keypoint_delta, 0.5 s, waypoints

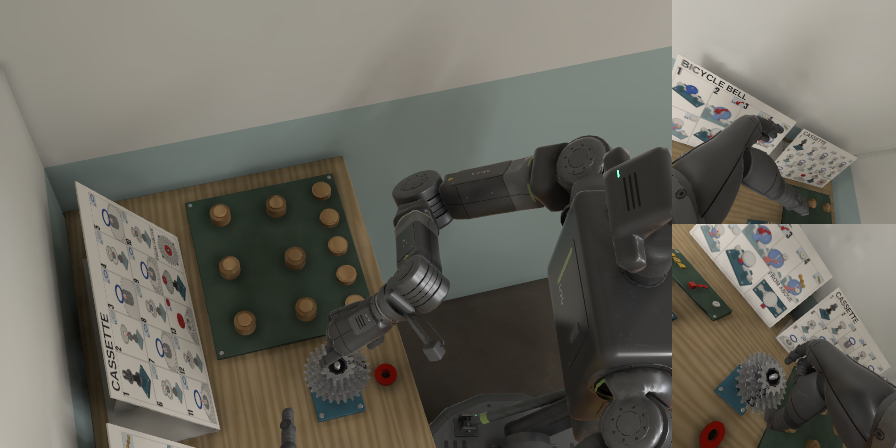R 44 1541 686, -9 99 12, -91 -4 -41, 50, tips 15 4 123, 15 93 125, 6 43 75, -10 40 66, -21 39 60. L -93 1288 443, -35 34 87, 79 -39 47, 96, tips 15 12 123, 21 -106 124, 4 -106 125, -13 -107 122, -28 -104 102. Base. Camera 1703, 1 85 52, 100 -1 0

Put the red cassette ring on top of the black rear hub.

R534497519497501469519501517t501512485i500488490m500500499r500500500l500500500 L500500500499500501499501501 B500500501
